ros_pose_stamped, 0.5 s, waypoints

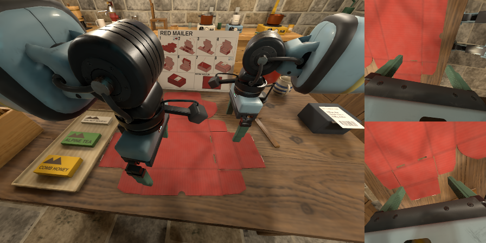R 496 -165 100, -1 -1 -100, 100 -9 -1, 110. L 367 61 131, 4 0 -100, -98 18 -4, 110. Base. Head 0 46. Camera 224 0 390, 69 0 -72, 0 -100 0
right_pose: {position: {x: 0.4957, y: -0.1650, z: 0.0997}, orientation: {x: 0.739, y: 0.674, z: -0.006, w: 0.001}}
right_gripper: {position: 0.1100}
left_pose: {position: {x: 0.3669, y: 0.0606, z: 0.1306}, orientation: {x: -0.639, y: 0.769, z: -0.013, w: 0.016}}
left_gripper: {position: 0.1100}
base: {forward: 0.0000, left: 0.0000, turn_left: 0.000}
head: {pan: 0.002, tilt: 0.805}

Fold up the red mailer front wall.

right_pose: {position: {x: 0.5101, y: -0.1075, z: 0.0793}, orientation: {x: 0.936, y: 0.351, z: -0.002, w: 0.003}}
left_pose: {position: {x: 0.3659, y: 0.0425, z: 0.1182}, orientation: {x: -0.651, y: 0.758, z: -0.013, w: 0.016}}
base: {forward: -0.0001, left: -0.0001, turn_left: 0.000}
head: {pan: 0.004, tilt: 0.807}
